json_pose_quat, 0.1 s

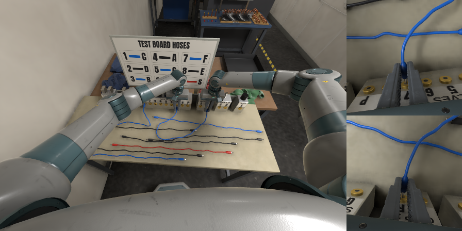R 622 -280 65, 0 0 -100, 15 99 0, 12. L 651 -78 61, 0 0 -100, 15 99 0, 12. Base. Head -5 56. Camera 128 -8 764, 55 -5 -83, -9 -100 0
{"right": {"position": [0.622, -0.280, 0.065], "rotation": [0.000, -0.077, -0.997, 0.001], "gripper": 0.012}, "left": {"position": [0.651, -0.078, 0.061], "rotation": [0.002, 0.077, 0.997, 0.000], "gripper": 0.012}, "base": [0.000, 0.000, 0.000], "head": [-0.087, 0.977]}

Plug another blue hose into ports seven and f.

{"right": {"position": [0.634, -0.281, 0.066], "gripper": 0.000}, "left": {"position": [0.663, -0.080, 0.062], "gripper": 0.000}}
